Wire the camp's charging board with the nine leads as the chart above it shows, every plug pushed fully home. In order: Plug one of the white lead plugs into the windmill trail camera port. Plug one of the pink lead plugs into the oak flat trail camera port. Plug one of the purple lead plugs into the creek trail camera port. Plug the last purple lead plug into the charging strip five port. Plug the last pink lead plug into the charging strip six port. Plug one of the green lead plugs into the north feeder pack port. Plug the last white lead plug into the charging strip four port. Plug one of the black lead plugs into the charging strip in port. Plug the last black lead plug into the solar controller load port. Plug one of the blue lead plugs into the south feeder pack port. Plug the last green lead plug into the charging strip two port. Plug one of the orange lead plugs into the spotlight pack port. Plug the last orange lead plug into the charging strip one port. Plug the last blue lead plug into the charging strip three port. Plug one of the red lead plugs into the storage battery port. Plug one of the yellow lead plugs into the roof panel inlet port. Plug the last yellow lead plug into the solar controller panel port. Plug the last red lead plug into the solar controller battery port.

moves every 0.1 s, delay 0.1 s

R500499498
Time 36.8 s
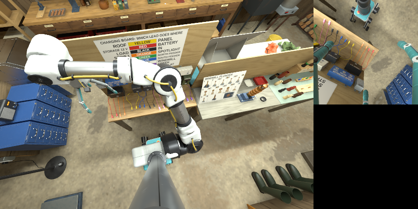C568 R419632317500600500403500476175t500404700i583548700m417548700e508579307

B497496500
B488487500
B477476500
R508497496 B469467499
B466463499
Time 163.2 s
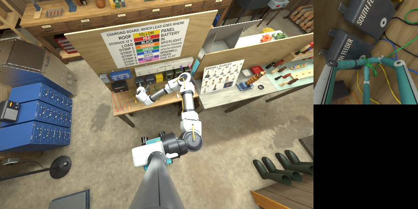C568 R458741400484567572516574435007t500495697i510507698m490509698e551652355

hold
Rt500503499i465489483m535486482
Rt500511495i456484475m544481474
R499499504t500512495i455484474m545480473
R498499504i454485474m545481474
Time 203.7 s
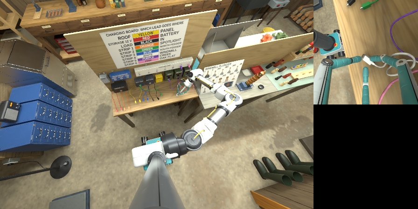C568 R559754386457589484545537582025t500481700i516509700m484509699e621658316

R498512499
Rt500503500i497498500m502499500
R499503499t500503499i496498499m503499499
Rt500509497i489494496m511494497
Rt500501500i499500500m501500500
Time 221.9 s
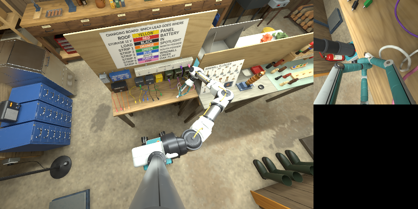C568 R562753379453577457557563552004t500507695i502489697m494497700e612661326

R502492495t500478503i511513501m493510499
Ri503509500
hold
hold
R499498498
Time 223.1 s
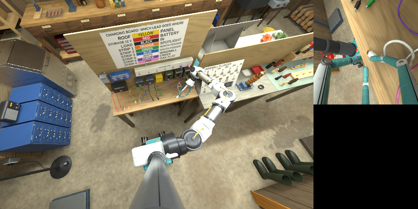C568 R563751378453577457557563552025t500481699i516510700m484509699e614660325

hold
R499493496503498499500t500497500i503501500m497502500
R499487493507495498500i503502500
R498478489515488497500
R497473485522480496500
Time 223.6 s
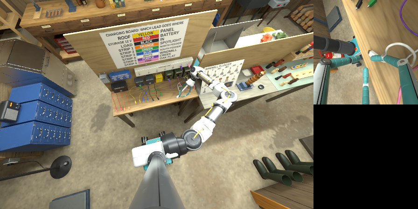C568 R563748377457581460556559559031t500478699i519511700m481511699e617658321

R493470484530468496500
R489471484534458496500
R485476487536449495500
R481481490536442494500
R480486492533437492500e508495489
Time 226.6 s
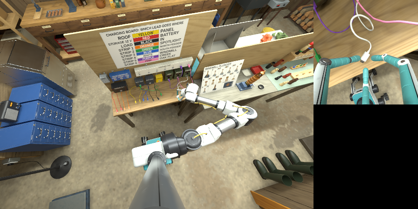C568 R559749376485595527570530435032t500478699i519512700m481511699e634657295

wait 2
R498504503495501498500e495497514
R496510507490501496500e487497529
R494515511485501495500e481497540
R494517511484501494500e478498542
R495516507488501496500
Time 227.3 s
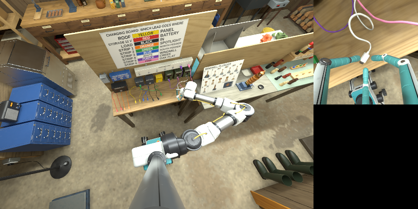C568 R559753378487597519570522433032t500478699i519512700m481511699e631657302

R497515503
R498511500
R499507498t500502500i498498500m502499500
R499503499t500504500i496497500m504498500
Rt500504500i496497500
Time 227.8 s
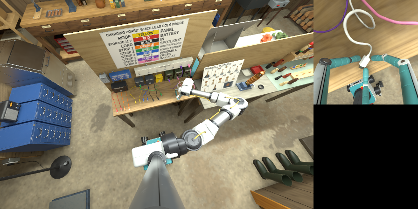C568 R558759379491599509570513430031t500478699i519511700m481511699e626657310

Rt500504500i495497500m504498500
Rt500499500i499500500m504497500
Rt500499500m500499500
Rt500505498i495497498m503498498
Rt500510497i489494496m509495496
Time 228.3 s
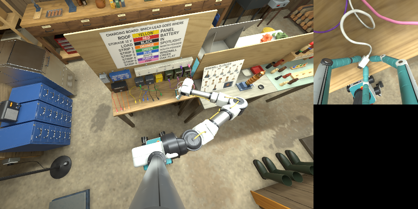C568 R558759379491599509570513430024t500480700i516509700m486508700e626657310

Rt500511497i487492496m511493496
R499496499500501499500i491493497
R499492498500502499500i493494497m507494497
R499486499500505500500t500510498
R498479499500509500500m506494498
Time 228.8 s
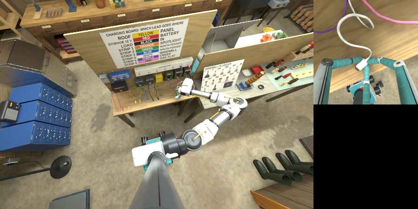C568 R558759379492599509570512429012t500483699i507506697m492508697e626657310

R497471499500518500500
R495463499499528500500t500510497i495494498m506493498
R492458499499541500500
R492456500499551500500
R491459500498557500500e495489509
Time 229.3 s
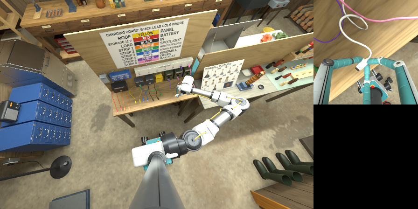C568 R557748379494599510547512413011t500484699i507506697m493508698e626655309

R492465500498561500500e493489511
R493473501497563501500e491491513
R494480501497564501500e491493513
R494485501497564501500
R494487501497564501500
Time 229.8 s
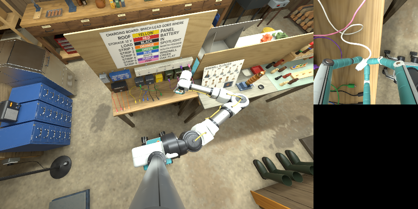C568 R555735379502600509468509406011t500484699i507506697m493508698e623651314

R495489501498564500500
R496491500498564500500
R497494499499564500500e494497507
R498497498500564501500e496497503
R499501498500565501500
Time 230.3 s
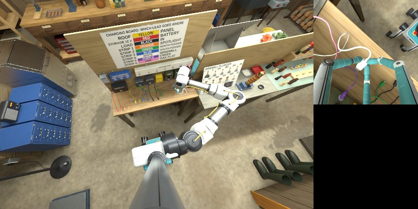C568 R554731380506600502404506474011t500484699i507506697m493508698e619650319

R501504497500565502500
R502506497500564502500
R503508496501564502500
R505510495501564502500e508504491
R507512494502564501500e509503489
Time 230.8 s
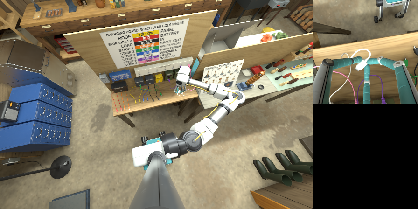C568 R554733379504600498414504551011t500484699i507506697m493508698e620651319

R508513494502559501500
R508513494502552501500
R506511495502541501500
R505508496502529501500
R502504497501517501500
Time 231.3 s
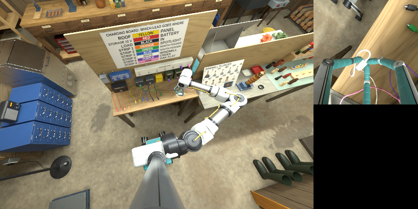C568 R557739377500600499474501597011t500484699i507506697m493508698e623652315

hold
hold
hold
hold
R497496499500501498500
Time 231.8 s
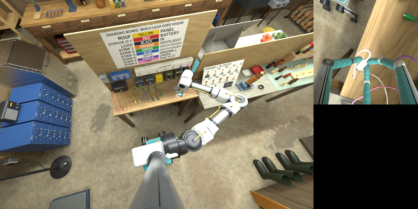C568 R558740377499600499489500599011t500484699i507506697m493508698e624653314

R494492498500501496500
R489485498499501492500
R484479497498500489500
R479473496497500485500
R476470495496501482500e465483537
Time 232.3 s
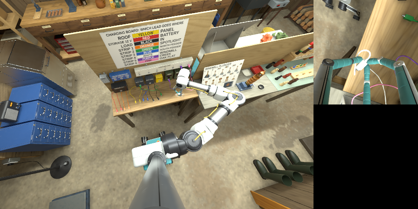C568 R555736376508600498490503599011t500484699i507506697m493508698e620652318

R474468495496501481500
R473469494496501481500
R472471494497501482500
R472475493497501483500e454480532
R473479493498501484500e456476527
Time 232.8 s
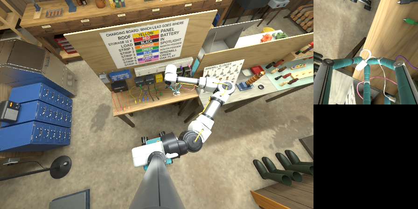C568 R546723374534594492493510599011t500484699i507506697m493508698e601644336

R476483494499501486500e457471522
R481487495499501490500e466474515
R487490496500501493500e476480509
Re487488504
hold
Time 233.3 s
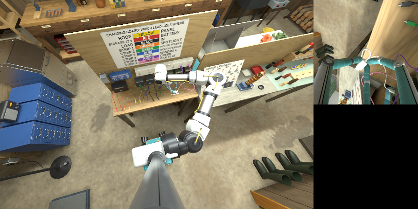C568 R540718372547588491496512599011t500484699i507506697m493508698e588634342

hold
hold
hold
R499499499501504501500e500495499
R499498499502509502500e501489497
R500498500503519503500
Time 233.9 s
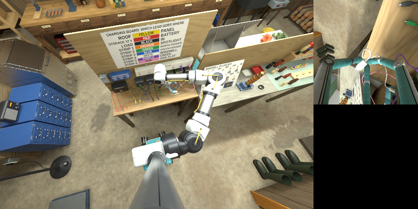C568 R540718372547588491497512599011t500484699i507506697m493508698e588633342

R500498501505527505500
R501498501506537506500e513499493
R502498502506543506500
R502498502505548505500
R501499502504550504500
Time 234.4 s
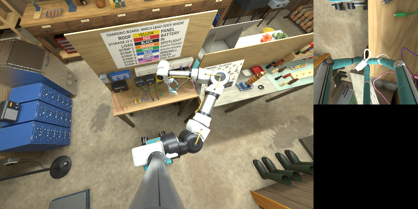C568 R540718372536591480534507594011t500484699i507506697m493508698e591631340

R501502501504551503500e518504490
R500504500504551502500
R499506499504551502500
R498508498503551502500
R498511497502550502500
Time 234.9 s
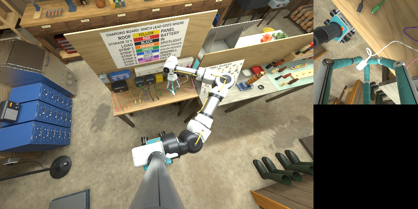C568 R539719372513594468586505550011t500484699i507506697m493508698e598632336

R497513497500548502500
R496517497499542501500
R494521496498536501500
R493527496498527501500
R492531496499521501500
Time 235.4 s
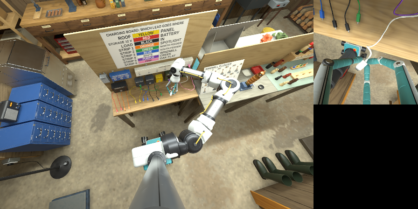C568 R536726372490594468599506490011t500484699i507506697m493508698e606636331

R493531496500515500500
R493528496500511500500
R494522497500508500500
R495516497
R497509498501503500500
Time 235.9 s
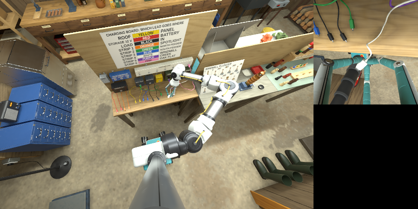C568 R533737371483594469594507468011t500484699i507506697m493508698e607641331

hold
hold
hold
hold
R498502498
R498505499
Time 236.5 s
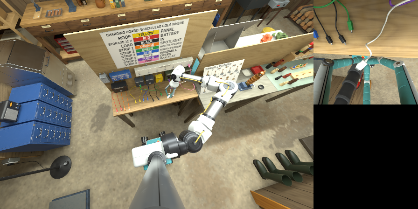C568 R532740371482594471594507465011t500484699i507506697m493508698e607642331

R496511499
R494517500500501499500
R493523500e490506509
R492527501501501498500
R493527501
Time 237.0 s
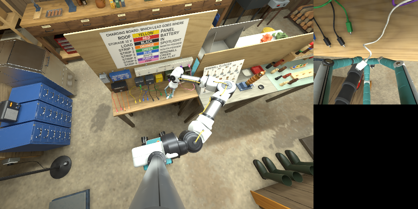C568 R531746371483594470593506465011t500484699i506506697m493508698e604644333

R493525500501501498500
R494521500
R495517500501501498500
R496514500
R497510500501501499500
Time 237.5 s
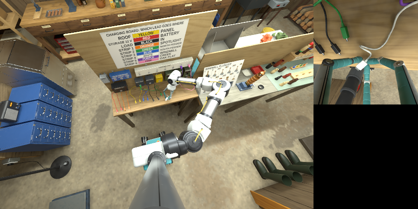C568 R529755372485595471593504464011t500484699i506506697m493508698e601647336

R498508500501501499500
R498505500i494494498
Rt500507498i498497499m502495498
Rt500500499i506501501m495499500
Rt500495500i512504502m490502501
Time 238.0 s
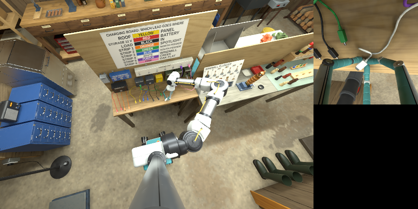C568 R528759372485595472593503463011t500484699i506506697m493508698e600648337

Rt500495500i512504502m489502502
Rt500495501m491503502
R499498499t500498501i507503502m497502501
R500493499i507503502
R500487499500499500500t500503500i503501502m503498500
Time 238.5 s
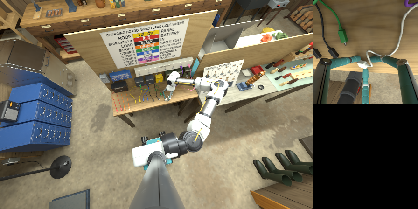C568 R528759372485595473593504463029t500478700i515509698m480511700e600648337

R500484499500496502500t500504499i497498500m505497499
R500484499500490505500t500508497i488494496m510494496
R501485499500481510500t500501500i499499500m501500500
R501485500501472515500
R503487500501463521500i505503502e507508496
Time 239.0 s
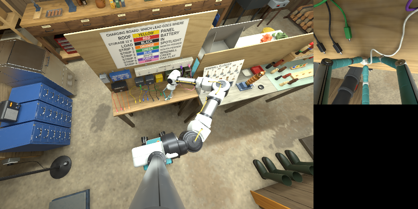C568 R528754372484594471596508472016t500484698i511507698m488507697e602647336

R504488501503456525500e506509496
R505493502504452529500
R506497502506450532500
R506500501506454532500
R505502501507459529500
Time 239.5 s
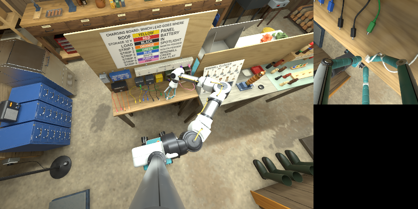C568 R529750373472588462587540528025t500481700i516510700m484509700e604651334

R504502500506469523500
R502501500505478517500
R501500500503487510500
hold
hold
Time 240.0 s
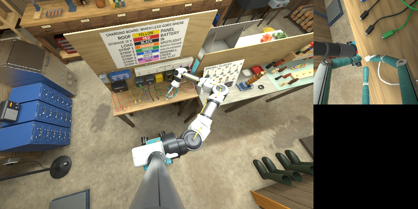C568 R530750373464581454552558562025t500481700i516510700m484509700e604657334

hold
hold
hold
R500499499
R501500499501501499500
R503502499502503498500
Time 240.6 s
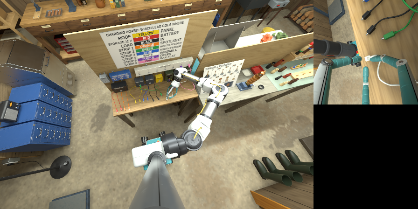C568 R531750373464581454550559564025t500481700i516510700m484509700e604658334

R506504500503505497500
R508504500504506497500
R511504502505507496500e512496490
R511502502505507496500e511495491
R511501502504507497500e509495493
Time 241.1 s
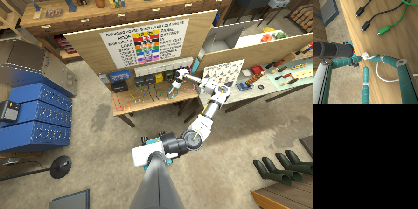C568 R534753374464584460557554562025t500481700i516510700m484509700e607657332

R509500501503505498500e509498492
R507499502502504498500
hold
hold
R500499499
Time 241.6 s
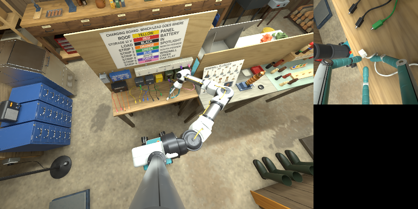C568 R537754376464587465562550560025t500481700i516510700m484509700e610656329

hold
hold
hold
hold
hold
hold
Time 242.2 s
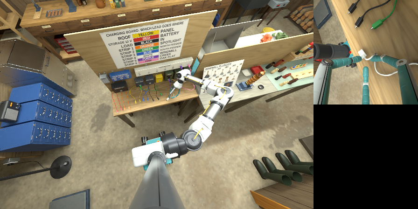C568 R537754376464587465562550560025t500481700i516510700m484509700e610656329

hold
Rt500498500i502501500m498501500
Rt500492500i507504500m493504500
Rt500488500i511506500m489506500
Rt500490500
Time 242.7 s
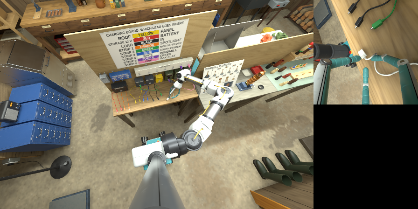C568 R537754376464587465562550560034t500476700i520512700m480512700e610656329

hold
hold
hold
hold
R499497499
R499495499501500499500
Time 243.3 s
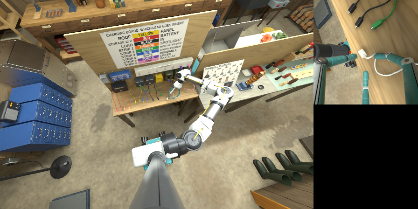C568 R537754376464587465562550560050t500469700i527516700m473516700e610656329

R498490500502501496500
R496486500502501492500t500503500i497498500m503498500
R493481499500503486500t500505500i495497500m505497500
R489479497498504480500t500508500i493496500m507496500
R483479496497506473500
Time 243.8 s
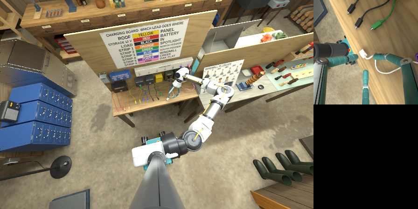C568 R536749376472590467568543560042t500472700i524514700m476514700e609654330

R477483495497507468500t500505500i495497500m505497500e452478534
R471490494498507465500t500502499i497498499m503498499
R470498494500507466500t500507498i492495497m508495497
R473504495501506471500t500501500i498499500m502499500
R479507496502505477500t500504499i495497499m505497499
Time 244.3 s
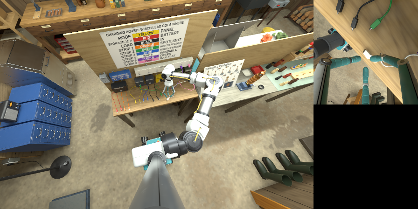C568 R530745374509593464585512551023t500481698i515508698m485508698e591646342

R487508496501503486500t500498502i503502502m497502502
R493507497t500499501
R497504498500500497500i503502501m497502501
hold
hold
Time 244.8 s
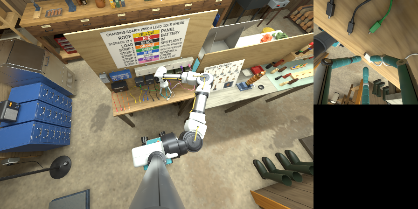C568 R527748373523591465587497548027t500480700i517510700m483510700e579646348

hold
R503498497504499504500
R507496495507499509500
R513495491511497515500
R517494489514497518500
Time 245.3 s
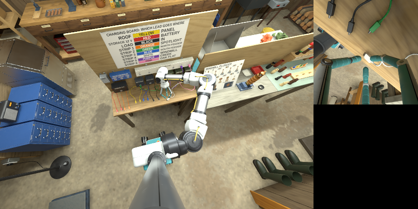C568 R529748373517594470587500550027t500480700i517510699m483510699e587645344

R514497490512497516500
R508499492509498512500
hold
hold
hold
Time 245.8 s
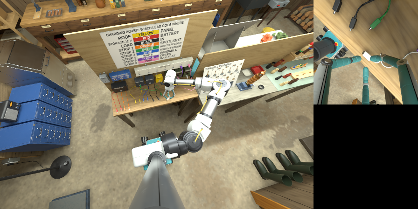C568 R530748371503598482585508552027t500480700i517510699m483510699e600646336

hold
R500499499
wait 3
R500499499
R500500499
hold
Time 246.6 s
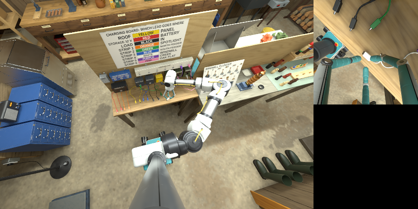C568 R531748371502598482585508553027t500480700i517510699m483510699e601646336

hold
hold
R496506500497501497500
R493513500495503495500e478503515
R493516501495503495500
R496516500
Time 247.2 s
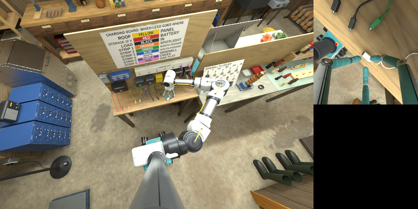C568 R530750372504598480585507551027t500480700i517510699m483510699e598646338

R501513499
R502510499
hold
R500503499
hold
